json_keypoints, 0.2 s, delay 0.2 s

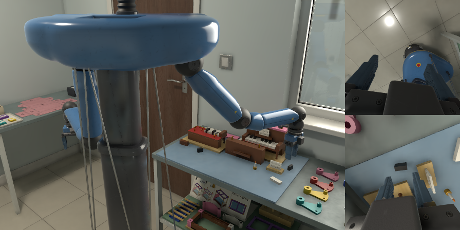R 354 -706 821, 0 1 -100, -76 65 1, 40. L 310 440 809, 0 0 -100, 30 -95 0, 94. Base. Camera -1043 -350 1563, 92 16 -37, 17 -99 -1
{"right": {"points": [354.2, -706.8, 940.8, 376.9, -725.3, 820.5, 330.8, -686.2, 821.0]}, "left": {"points": [309.8, 440.1, 929.1, 326.8, 385.5, 809.1, 292.8, 494.4, 809.0]}, "base": [0.0, 0.0, 0.000]}

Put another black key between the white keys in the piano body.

{"right": {"points": [352.3, -711.8, 907.7, 374.2, -732.2, 787.7, 329.9, -691.2, 787.8]}, "left": {"points": [310.3, 440.3, 929.1, 327.2, 385.8, 809.2, 293.3, 494.6, 809.1]}, "base": [0.1, 0.1, 0.000]}
